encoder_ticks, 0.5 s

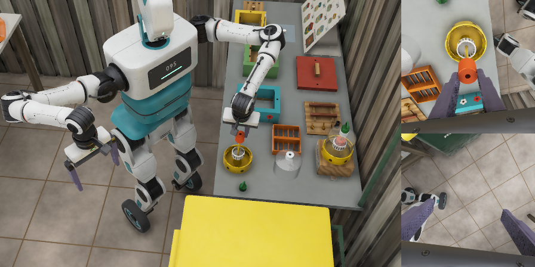R joints 10 110 16 104 -63 109 -160, 320 -452 390, 0 0 -100, 0 -100 0, 128. L joints 105 20 -107 95 108 -93 16, 409 118 193, -16 23 -96, -82 -57 0, 33. Torso joints 387. Base. Camera 1113 -739 1549, -46 42 -78, 68 73 -1
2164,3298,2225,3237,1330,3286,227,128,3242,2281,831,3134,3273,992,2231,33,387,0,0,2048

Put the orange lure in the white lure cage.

2165,3297,2225,3237,1329,3287,227,128,3165,2265,777,3123,3203,1070,2239,27,387,0,0,2048
